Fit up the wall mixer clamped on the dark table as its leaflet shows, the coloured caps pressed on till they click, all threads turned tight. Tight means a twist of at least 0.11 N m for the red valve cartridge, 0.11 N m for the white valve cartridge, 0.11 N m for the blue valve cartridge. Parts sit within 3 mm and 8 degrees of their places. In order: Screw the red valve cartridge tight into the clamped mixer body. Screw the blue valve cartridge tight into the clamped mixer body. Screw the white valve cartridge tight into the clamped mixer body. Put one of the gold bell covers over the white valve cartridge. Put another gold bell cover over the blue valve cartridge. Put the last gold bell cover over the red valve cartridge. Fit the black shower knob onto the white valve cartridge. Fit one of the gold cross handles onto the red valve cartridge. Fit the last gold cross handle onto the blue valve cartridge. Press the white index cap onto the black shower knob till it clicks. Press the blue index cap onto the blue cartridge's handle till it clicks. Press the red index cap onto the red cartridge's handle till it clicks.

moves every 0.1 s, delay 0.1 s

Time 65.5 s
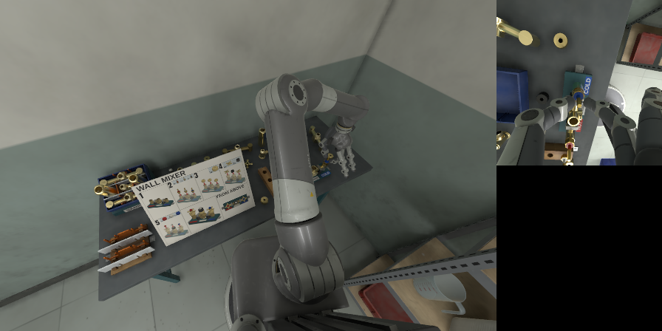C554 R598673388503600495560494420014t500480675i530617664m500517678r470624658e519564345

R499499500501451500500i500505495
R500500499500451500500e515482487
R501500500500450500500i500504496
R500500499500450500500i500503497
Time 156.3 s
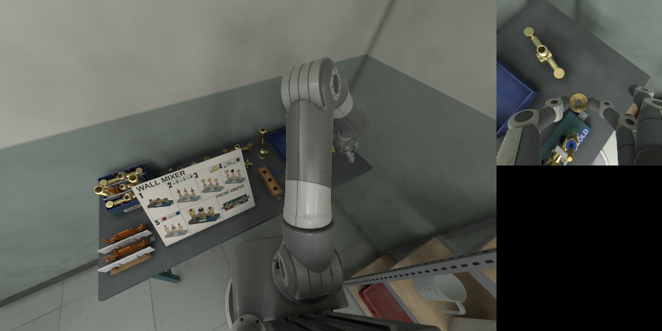C554 R610673403522591537586500450029t500472675i530595676m500525677r470598675e530552336

R474476463500506500500e472474466
R478488469499505500500e480482473
R486504479499503500500e491492487
R493513490499502500500e498500499
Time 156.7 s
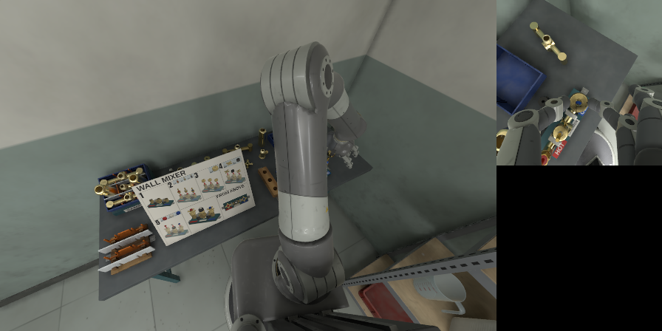C554 R599665389525590535582500443029t500472675i530595676m500525677r470598675e519541323

R498513496
R499508499
R500504500
hold
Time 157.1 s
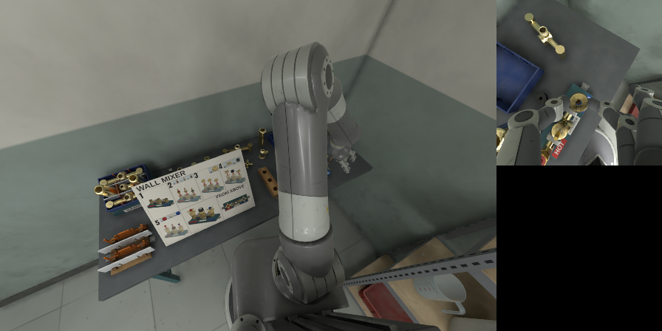C554 R598669387525590534581500442029t500472675i530595676m500525677r470598675e519541323

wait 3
R500501500
R500504500500500501500
R500505500
R500505500
